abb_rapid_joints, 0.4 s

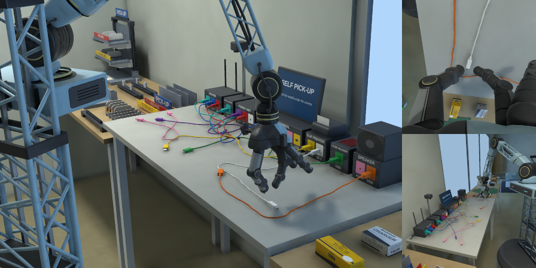R joints 67 50 1 110 -9 19 -38, 305 -571 72, -2 -5 -100, 95 -32 0, 20, tips 0 -23 176, 30 125 157, 0 20 178, -30 125 157. Torso joints 634. Base. Camera -932 -1194 705, 78 53 -33, 55 -83 -4
MoveAbsJ [66.7,49.5,1.1,109.9,-9.3,18.5,-38.3], vmax, fine, tool0;
g_MoveTo 19.8;
Set_thumb [0.0,-22.7,175.7];
Set_index [30.3,124.7,157.1];
Set_middle [0.0,20.4,178.0];
Set_ring [-30.3,125.0,156.8];
Set_torso [633.9];
Set_base [0.0,0.0,0.0];

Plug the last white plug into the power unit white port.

MoveAbsJ [65.8,53.1,0.4,108.5,-9.1,16.2,-37.4], vmax, fine, tool0;
Set_thumb [0.0,-22.7,175.8];
Set_index [30.3,124.7,157.3];
Set_middle [0.0,20.2,177.6];
Set_base [0.2,0.0,0.0];
